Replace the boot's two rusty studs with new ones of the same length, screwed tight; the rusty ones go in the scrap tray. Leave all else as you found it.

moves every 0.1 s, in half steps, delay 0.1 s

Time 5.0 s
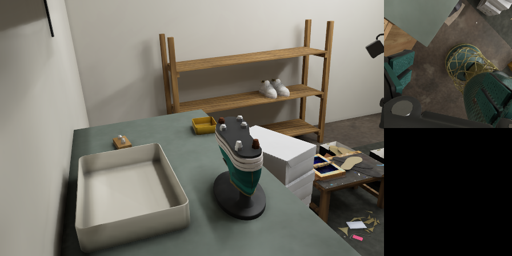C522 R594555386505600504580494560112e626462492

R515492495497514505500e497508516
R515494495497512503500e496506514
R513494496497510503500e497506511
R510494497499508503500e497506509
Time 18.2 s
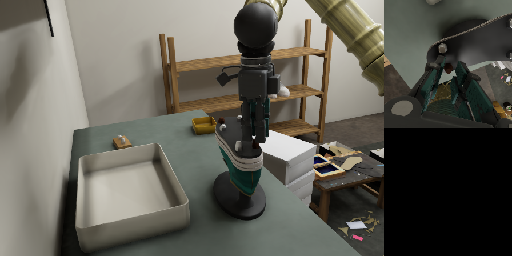C522 R530571420500600500552500585022e581481524

R500516500500576503500e526462468
R502526499498540501500
R498526501500516500500
R498516501500504500487
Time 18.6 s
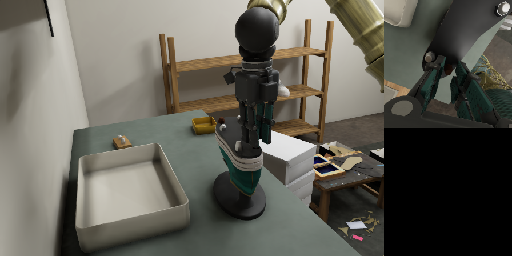C522 R530574420500600500590500543022e586473517

hold
hold
hold
R499498498500492500500
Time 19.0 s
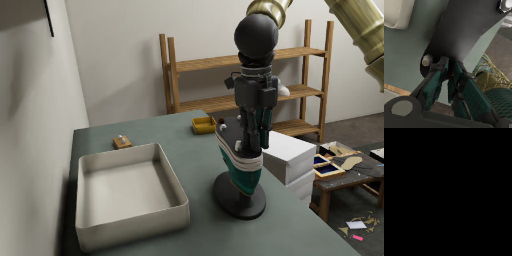C522 R530576420500600500591500541012e586473516

R499498498500458500500e482524520
R499498498500422500500e467544535
R500498500500400500500
R499498498499388498500e458560543
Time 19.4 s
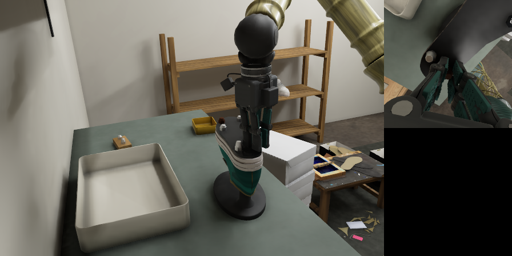C522 R530576420500600500575500566012e582478520

R499498498499384498500e455566543
R499500498499386498500e460562536
R499500498499386498500e465558529
R499500498499390498500e468556527
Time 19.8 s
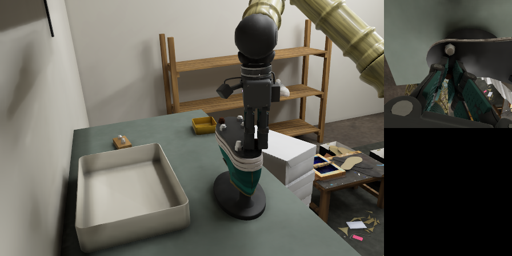C522 R530576420500600500500500600012e574490528

R500500500499390498500e468554524
R500500500499390498500
R500500500499392498500e473550517
R500500500499392498500e472552516
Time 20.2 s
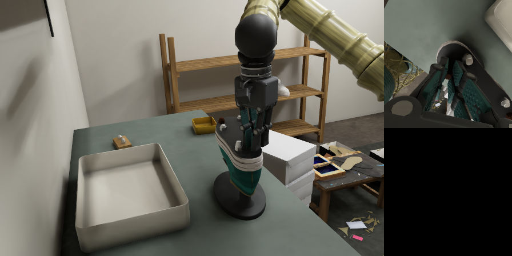C522 R530576421500600500426500567012e567501533

R500500500499392498500e473550514
R500500500500390500500
R500500500500390500500e476546509
R500500500499390498500
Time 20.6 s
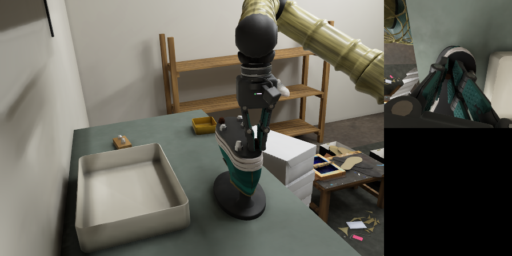C522 R530576421500600500400500492012e562511536

R500500500499392498500e478546508
R500500500499390498500
R500500500499392498500e480542504
R500500500500394500500e479542499
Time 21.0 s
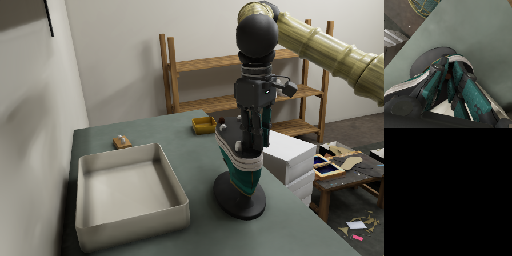C522 R530576421500600500438500421012e557521538

R500500500500420500500
R500500500500462500500
hold
hold
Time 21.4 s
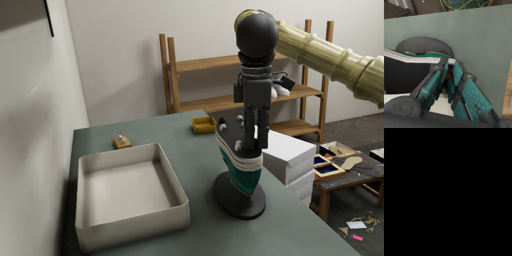C522 R530576421500600500490500400012e554527538

R500500500500502500510
hold
hold
hold
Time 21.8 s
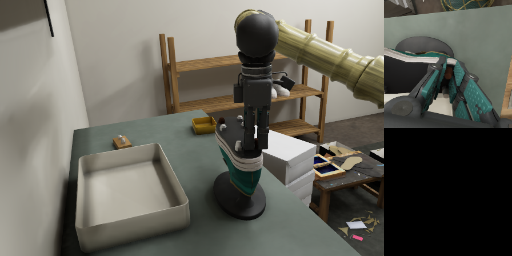C522 R530576421500600500491500400023e554527538

R500496497500504500500
R500480497500516500500
R502464499500534500500e510476497
R502472499500564500500e515468496
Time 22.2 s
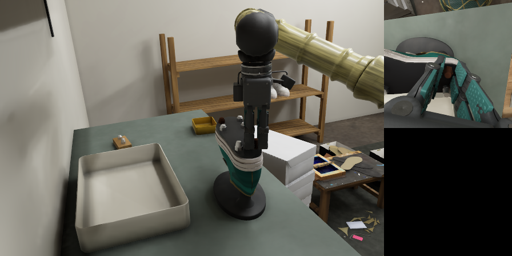C522 R530575421500600500485500401022e555525538

R502490499500592500500e519462498
R500500500500604500500e522458495
R500500500500606500500e522460495
R502498499501606502500
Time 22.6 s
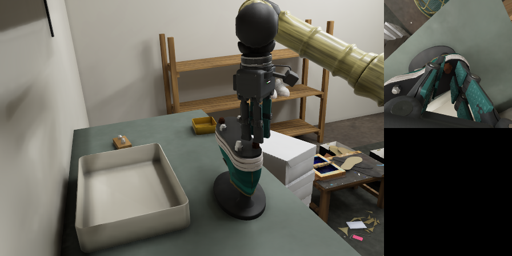C522 R530571421500600500431500428022e559517537

R500498500501606502500e525456492
R502498499501608502500
R499500498500608500500e525456490
R499500498500608500500e525458490
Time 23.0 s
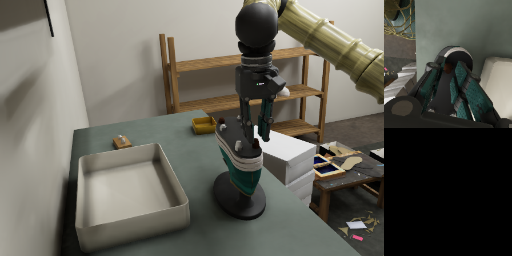C522 R530571421500600500400500500022e564508535

R500500500501610502500e528454487
R500498500501610502500
R502498499500612503500e533450483
R502498499500612503500
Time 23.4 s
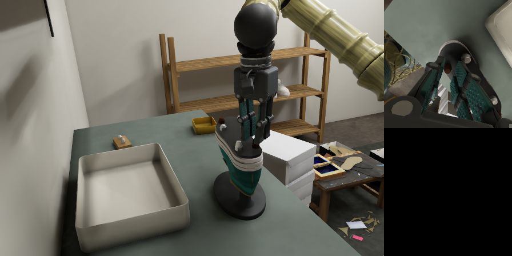C522 R530571421500600500432500573022e570497532

R500500500500612500500e535448476
R500498500500610500500e535448474
R500498497501612502500e539444468
R502498499501614502500
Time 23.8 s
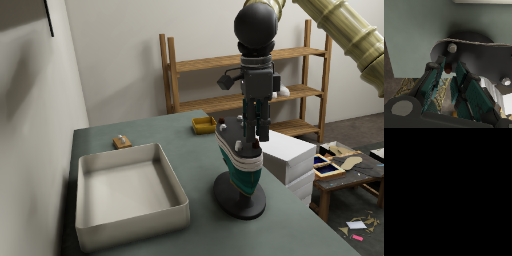C522 R530571421500600500509500600022e578486527

R502500499501616502500e545440457
R500502500501610502500
R500516500500580500500
R500526500500542500500e508484478
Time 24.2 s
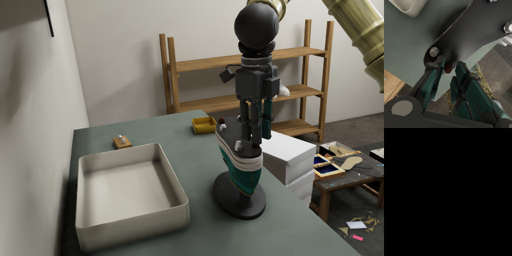C522 R530572420500600500581500559022e587473517

R500524500500518500500e494498492
R500516500500504500488
hold
hold
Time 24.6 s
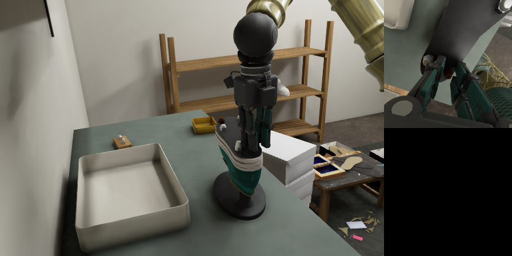C522 R530576421500600500591500541021e587470514

hold
R500500500500494500500
R500500500500462500497
R499500498500426500500e467544538
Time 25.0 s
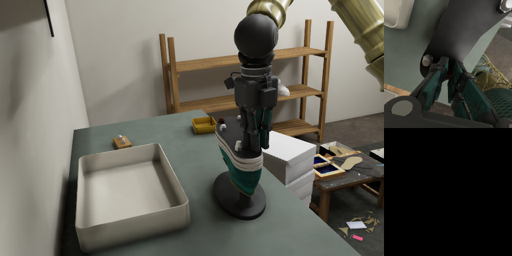C522 R530577420500600500590500543012e587471514

R499500498499402498500
R499500498499390498500e455564550
R499500498499384498500
R499500498499384498500e461562540
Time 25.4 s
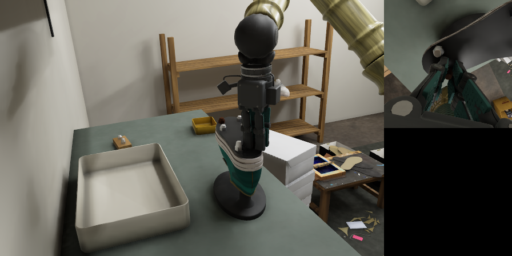C522 R530577420500600501544499590012e579481523

R499500498497388500500
R499500498499390498500e464558532
R499500498499390498500
R499500498499390498500e468554524
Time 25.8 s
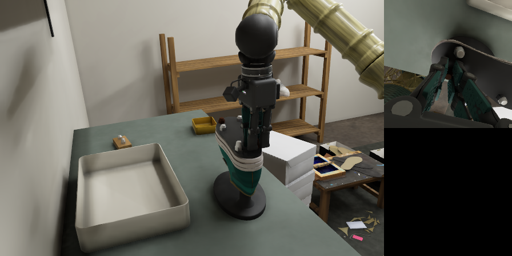C522 R530576420500600500462500593012e572494530

R499500498499392498500e468554521
R499500498499390498500
R499500498499390498500e473550514
R499500498500390500500
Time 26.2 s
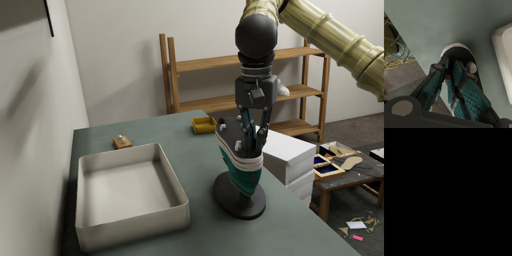C522 R530576421500600500406500534012e565504534

R499500498499390498500e475548513
R499500498499392498500e475548510
R499500498499390498500e476548509
R499500498499390498500
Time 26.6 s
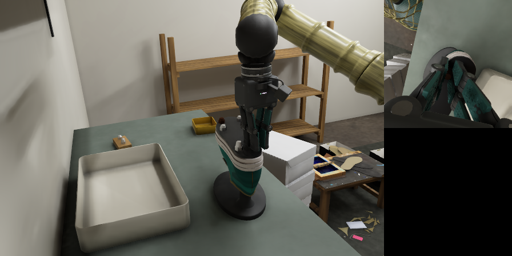C522 R530576421500600500411500455012e560514536

R499500498499392498500e479542507
R499500498500394500500e478544505
R499500498500416500500
R499500498499458498500
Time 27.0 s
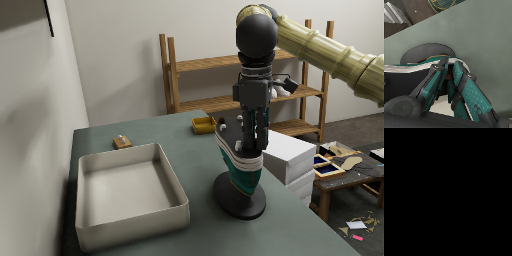C522 R530576421500600501472500404012e555523537

hold
R499500498500498500500
hold
hold
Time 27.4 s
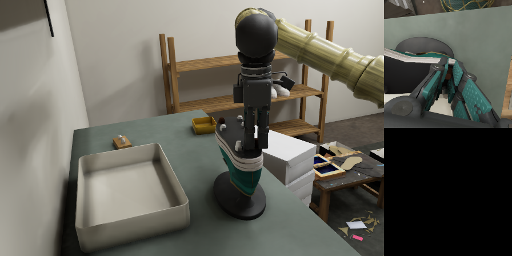C522 R530576421500600500491500400012e555525538

R499500498498502501510
hold
hold
hold
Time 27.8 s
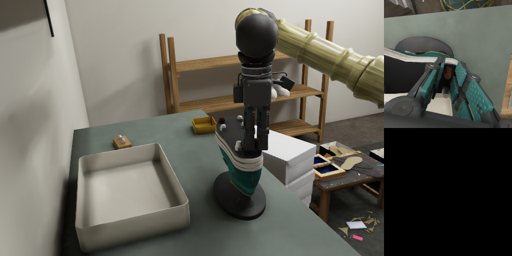C522 R530576420500600500491500400022e555525538

R503490500500508500500
R503472500500522500500
R502466499500546500500e512470495
R502480499500576500500e515468496
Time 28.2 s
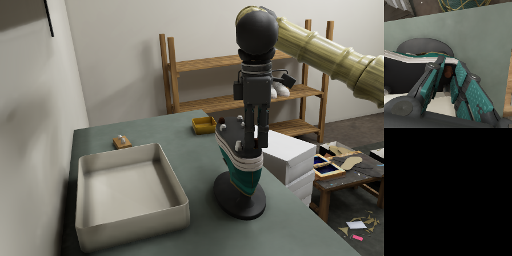C522 R530574421500600500483499401022e556523538

R499494498500596500500e519462495
R500500500500604500500
R502498499501608502500e523456494
R502498499501610502500
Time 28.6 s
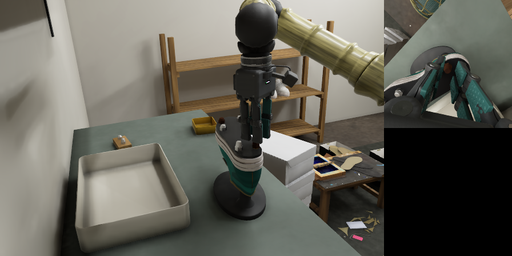C522 R530571421500600500426500433022e560515537

R499500498500608500500e524456491
R500500500500610500500
R500498500501610502500e528454487
R502498499501610502500
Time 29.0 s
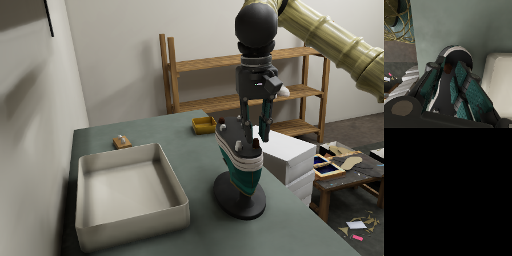C522 R530571421500600500400500509022e566505535

R499500498500610500500e530454486
R500498500500612500500e531452485
R500498500501612502500e533448480
R502498499501610502500
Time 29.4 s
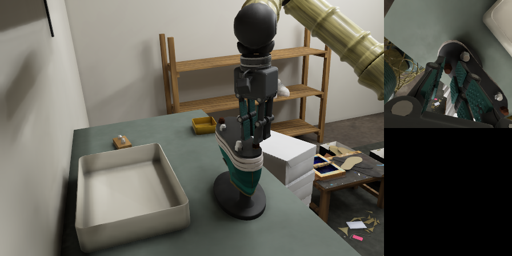C522 R530571421501600500440501580022e572495531

R502500499501612502500e540446473
R502500499501612502500
R500500500501614502500e542442463
R499498498501616502500
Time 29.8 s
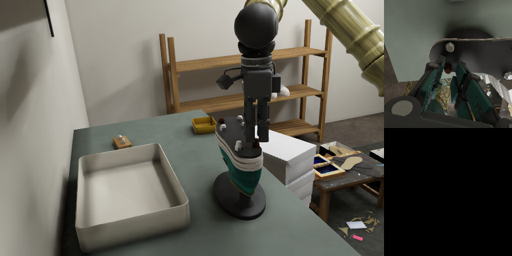C522 R530572421500600500520500598022e580482524

R499498498501616502500e547440453
R500506500500596503500
R500522500498560501500
R500528500500528500500
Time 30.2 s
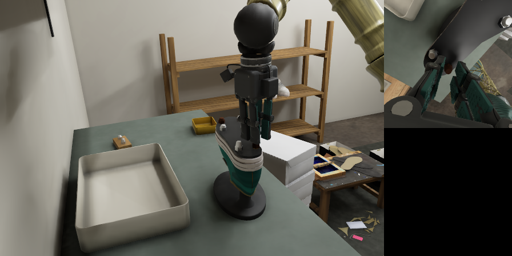C522 R530572420500600500585500553022e590470514

R500522500500510500500e492500494
R502510499500502500488
hold
R500500500
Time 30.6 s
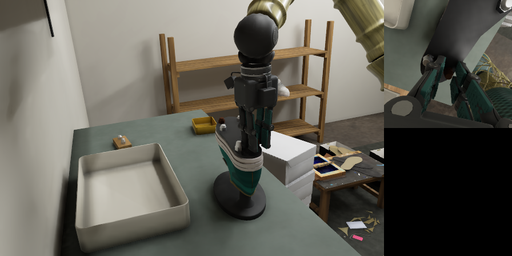C522 R530576420500600500591500541022e589469512

hold
R500500500500480500500
R500500500500442500497e474532532
R500500500500412500500e460550546
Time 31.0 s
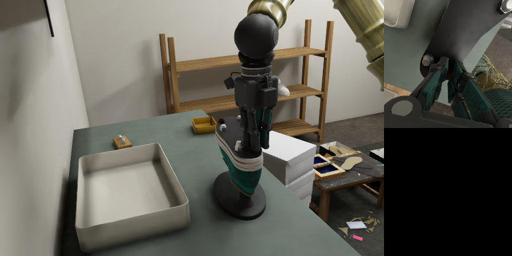C522 R530576420500600500589500546012e588469513

R500500500499396498500
R499500498499386498500e454564548
R499500498499384498500e454568545
R499500498499384498500e458564540
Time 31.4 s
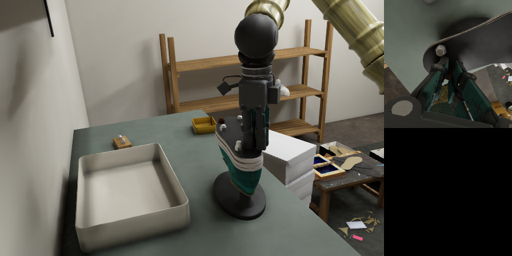C522 R530576420500600500534500594012e580481523

R499500498499386498500e461560535
R500500500499386498500
R500500500499388498500e466556525
R500500500500390500500
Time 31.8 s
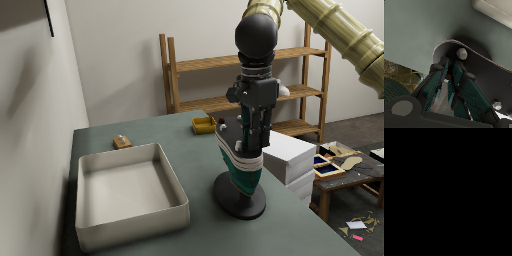C522 R530576421500600500451500587012e572493530

R500500500499390498500e470552520
R500500500499390498500e468554518
R500500500499392498500
R500500500500392500500e473548512
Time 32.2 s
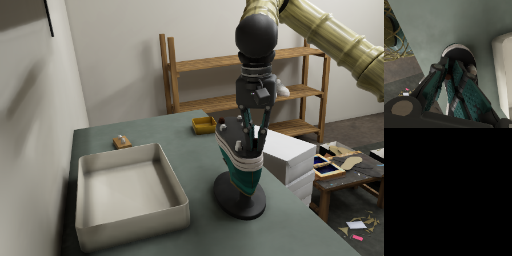C522 R530576421500600500403500522012e565505534

R499500498500392500500
R500500500499390498500e476546509
R500500500499390498500
R500500500500392500500e478544505
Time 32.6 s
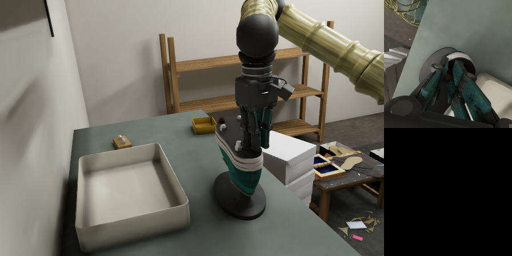C522 R530576421500600500417500444012e560514537

R500500500500394500500
R499500498500402497500e480540504
R500500500500440500500
R500500500500480500500
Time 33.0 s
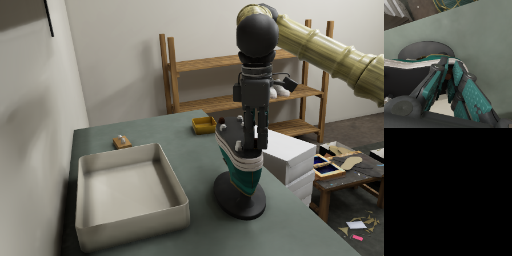C522 R530576421500600500481500402012e556523538

hold
hold
R500500500500500500510
hold
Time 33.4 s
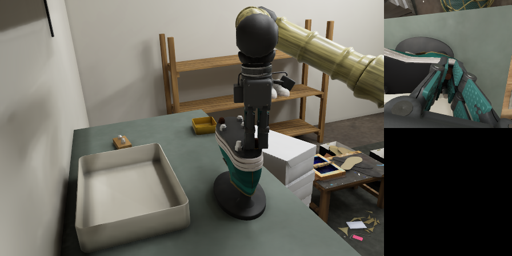C522 R530576421500600500490500400012e555524538

hold
R500500497
R500488497500508500500
R502470499500524500500
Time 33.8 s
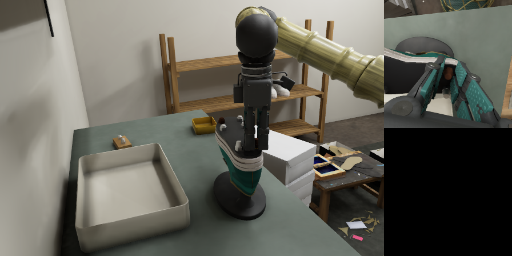C522 R530576421500600500490500400022e555524538

R502466499500550500500e516468497
R502482499501580502500e517464496
R499496498501598502500e520460496
R499500498500604500500
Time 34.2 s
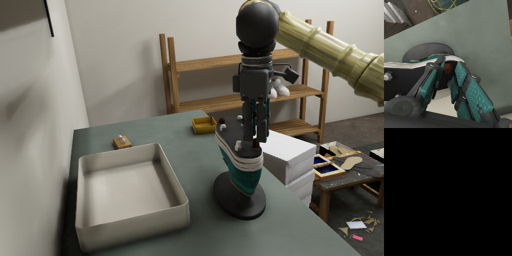C522 R530571421500600500455500411022e558518537

R502500499500606500500e525458495
R502498499501608502500
R500500500501610502500e526456491
R500498500501612502500
